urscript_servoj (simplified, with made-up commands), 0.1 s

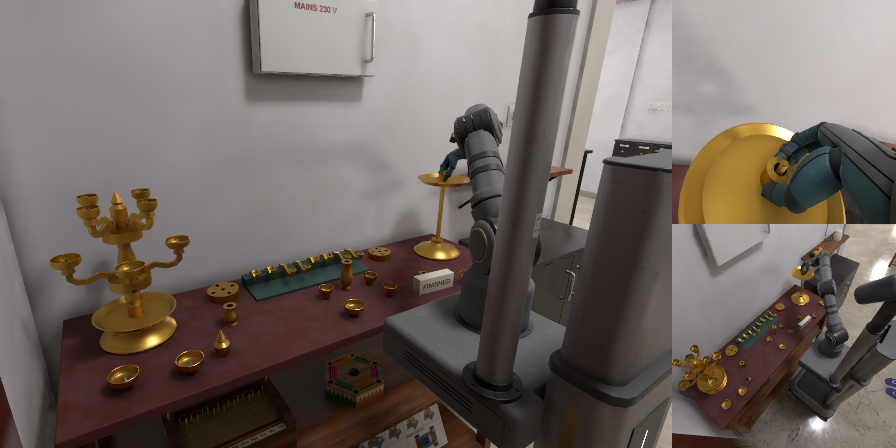R joints 22 38 -40 67 62 60 -35, 527 -339 267, 20 29 -94, 86 -51 2, 24, tips 13 22 104, 20 58 105, 5 59 104. Torso joints 516. Base. Camera -350 631 523, 80 -51 -32, -53 -85 1
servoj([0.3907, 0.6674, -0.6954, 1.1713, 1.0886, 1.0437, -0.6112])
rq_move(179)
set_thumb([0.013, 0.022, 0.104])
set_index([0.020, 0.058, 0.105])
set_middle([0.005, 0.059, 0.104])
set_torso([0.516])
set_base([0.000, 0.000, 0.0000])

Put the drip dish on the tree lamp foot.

servoj([0.3982, 0.6941, -0.6406, 1.2968, 1.1572, 0.9323, -0.7455])
rq_move(226)
set_thumb([0.016, 0.050, 0.093])
set_index([0.019, 0.044, 0.100])
set_middle([0.005, 0.044, 0.098])
set_base([0.000, 0.000, -0.0002])
